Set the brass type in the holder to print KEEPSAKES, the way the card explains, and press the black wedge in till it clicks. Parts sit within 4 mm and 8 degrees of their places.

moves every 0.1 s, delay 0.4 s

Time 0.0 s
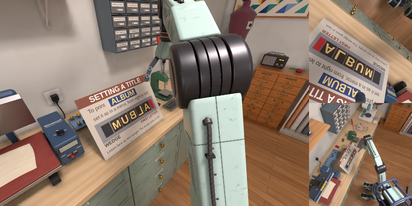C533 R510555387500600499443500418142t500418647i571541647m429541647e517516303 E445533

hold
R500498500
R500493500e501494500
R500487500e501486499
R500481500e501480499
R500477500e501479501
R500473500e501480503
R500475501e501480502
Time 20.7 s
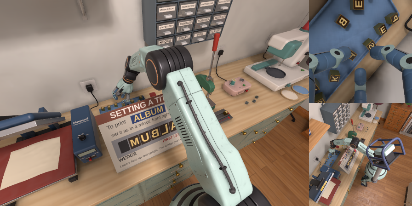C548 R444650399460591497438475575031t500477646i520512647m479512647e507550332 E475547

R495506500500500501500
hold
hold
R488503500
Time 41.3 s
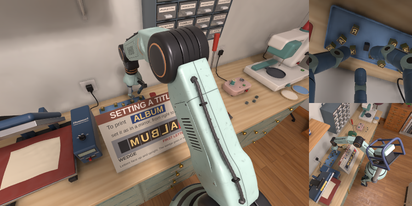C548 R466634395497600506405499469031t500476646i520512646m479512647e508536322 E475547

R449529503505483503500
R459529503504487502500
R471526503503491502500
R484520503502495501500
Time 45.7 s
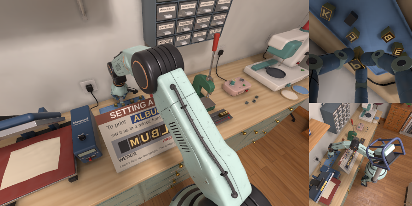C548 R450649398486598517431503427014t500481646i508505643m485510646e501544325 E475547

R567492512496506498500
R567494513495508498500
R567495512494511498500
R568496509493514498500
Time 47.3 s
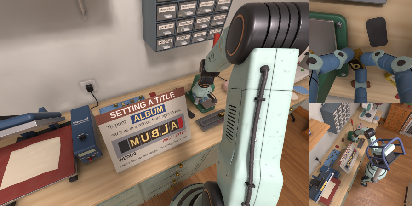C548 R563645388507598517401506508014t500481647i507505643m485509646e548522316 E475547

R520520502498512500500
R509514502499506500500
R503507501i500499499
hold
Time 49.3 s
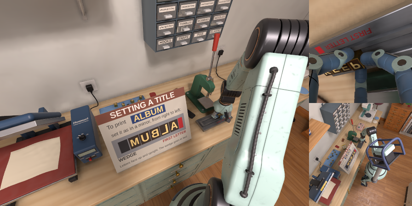C548 R592664379515598515415505553014t500481647i508504642m485509646e562531323 E475547

Rt500496500i503502500m497501500
Rt500495500i505503500m496501499
hold
Rt500497500
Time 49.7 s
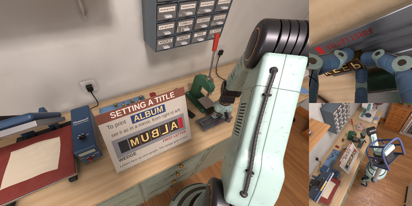C548 R593664379515598515415505553015t500481647i508504642m484511647e563531324 E475547

Rt500498500m499501500
R500496500t500501500i502501501
R500490500t500501500i505503503m499500501
R494484499i506503503
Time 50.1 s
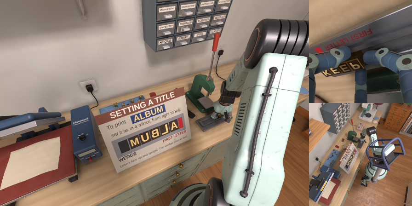C548 R593664379515598515415505553024t500476646i512507642m481512646e563531324 E475547

R483480496501500500500i505503503
R467480496502500501500i504502502
R452484499502500502500
R445490511498503504500
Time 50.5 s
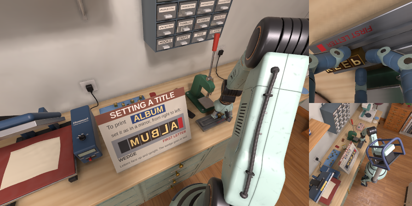C548 R592661379515598515415505553027t500476646i516509644m480512646e562530322 E475547

R447495528493507506500i501501500
R454499543490511508500
R461501553489515509500
R464502556490519511500
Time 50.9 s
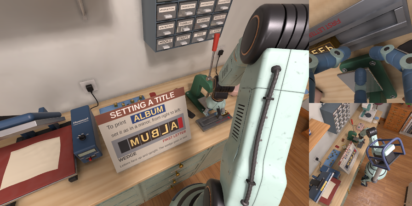C548 R573653380513598516416502554031t500476646i520511646m480512647e551524317 E475547

R463503554492523513500
R457503546497527514500
R448502532503531512500
R440500518508534508500
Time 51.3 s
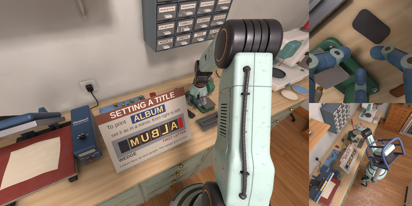C548 R556653397504600501427503568031t500476646i521512646m480512647e547532327 E475547

R436499506512533505500
R438499499514530502500
R441500497513528500500
R447501498511523499500
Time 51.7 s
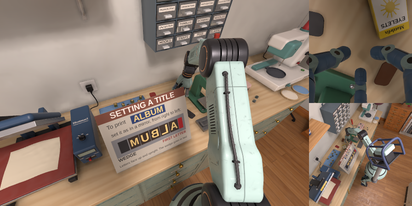C548 R531654414486599503469492595031t500476646i521512646m480512647e540546338 E475547

R453502500508520498500
R457502503505519498500
R458502506501519499500
R460502510495519500500
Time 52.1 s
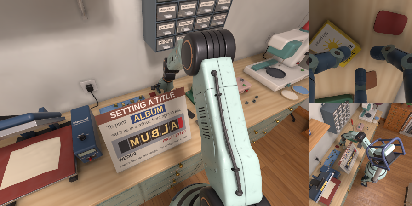C548 R506654415493596526508475596031t500476646i521512646m480512647e526539331 E475547

R462503514489520502500
R468505515486518503500
R476507514486514504500
R484509512488510504500
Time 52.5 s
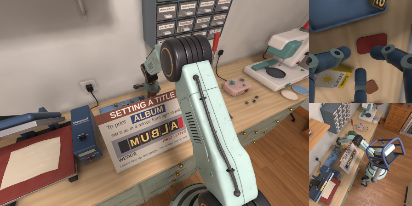C548 R488655417503596527535473590031t500476646i521512646m480512647e513546333 E475547

R490509509490507504500
R494508505494504503500
R497507503497502502500
R500506501
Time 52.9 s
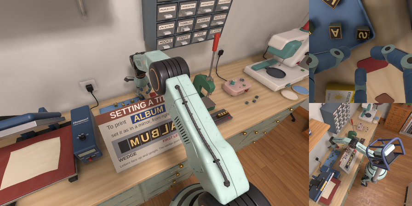C548 R477657422503600506555493583031t500476646i521512646m480512647e508568342 E475547

hold
R500500501
hold
hold
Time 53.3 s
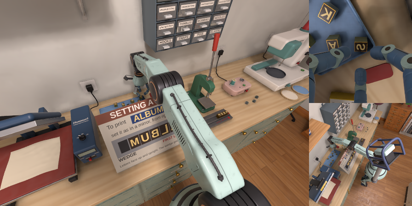C548 R475660423500600500558500581031t500476646i521512646m480512647e508578345 E475547

R499506500500502500500
R499512500500503500500
R499515501500502500500
R499514501t500505500i496498500m505497500
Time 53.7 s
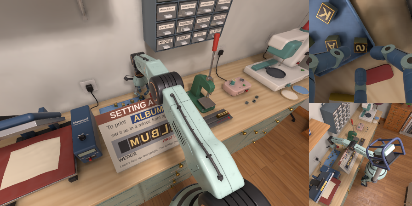C548 R475661424500600500558500581031t500476646i521512646m480512647e508579345 E475547

R500510500
R500505500t500505500i496498500m505497500
R500502500t500505500i496497500m505497500
Rt500499500i501500500m505497500
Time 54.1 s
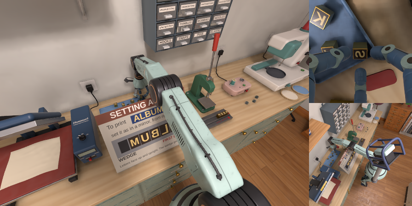C548 R475666424500600500561500579031t500476646i521512646m480512647e507582345 E475547

Rt500499500i501500500m505497500
Rm505497499
Rt500506498i494496498m504498497
Rt500509497i490494496m506496496
